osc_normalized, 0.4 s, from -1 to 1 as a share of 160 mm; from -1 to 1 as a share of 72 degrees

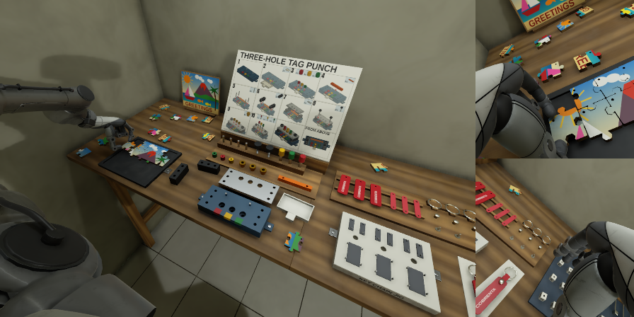R 479 -427 1049, 0 0 -100, 99 14 0, 104, tips 9 -10 133, 25 112 135, 7 113 135, -11 113 131. L 506 737 867, 1 -19 -98, -100 -8 0, 21, tips 15 -25 122, 18 -74 124, 7 -49 68, -11 -47 61. Base. Head 28 42. Camera 127 39 1384, 66 35 -67, 47 -89 0

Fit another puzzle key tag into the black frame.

[0.000, 0.001, 0.000, 0.000, 0.000, 0.000, -1.00, 0.000, 0.000, 0.000, 0.000, 0.000, 0.000, 0.000, 0.000, 0.000, 0.000, 0.000, 0.000, 0.000, 0.002, -0.015, 0.000, 0.000, 0.000, 0.90, 0.000, 0.000, 0.000, 0.000, 0.000, 0.000, 0.000, 0.000, 0.000, 0.000, 0.000, 0.000, 0.000, 0.000, 0.000, 0.000, 0.000]
